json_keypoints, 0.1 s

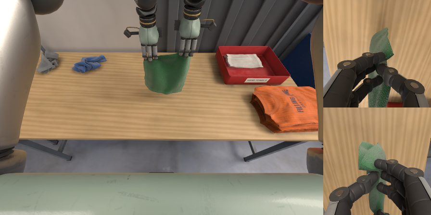R 653 -105 1127, 0 0 -100, -100 0 0, 2, tips 0 -7 143, 23 5 144, 0 13 147, -23 5 145. L 652 50 1100, -1 -1 -100, 100 -1 -1, 1, tips 0 9 145, 23 4 143, 0 -9 148, -23 5 144. Base. Head 0 57. Camera 127 0 1493, 54 0 -84, 0 -100 0
{"right": {"points": [652.3, -105.4, 1247.1, 663.6, -105.4, 1127.1, 641.6, -105.4, 1127.1], "thumb": [0.0, -7.2, 143.2], "index": [23.0, 4.8, 144.2], "middle": [0.0, 12.6, 147.3], "ring": [-23.0, 4.9, 144.6]}, "left": {"points": [652.7, 50.5, 1220.4, 662.4, 49.5, 1100.3, 641.5, 49.7, 1100.5], "thumb": [0.0, 9.2, 145.1], "index": [23.0, 3.6, 143.3], "middle": [0.0, -9.5, 148.4], "ring": [-23.0, 4.8, 144.0]}, "base": [0.0, 0.0, 0.000], "head": [0.000, 1.000]}

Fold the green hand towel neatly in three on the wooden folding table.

{"right": {"points": [652.3, -105.5, 1247.0, 662.6, -105.5, 1127.1, 642.6, -105.4, 1127.0], "thumb": [0.0, 0.9, 139.1], "index": [23.0, 3.8, 143.7], "middle": [0.0, 3.3, 143.7], "ring": [-23.0, 3.4, 143.9]}, "left": {"points": [651.6, 50.9, 1219.7, 660.9, 49.9, 1099.7, 640.9, 50.2, 1099.8], "thumb": [0.0, -5.0, 138.0], "index": [23.0, 3.4, 142.9], "middle": [0.0, 4.1, 143.2], "ring": [-23.0, 7.0, 142.8]}, "base": [0.0, -0.1, 0.000]}
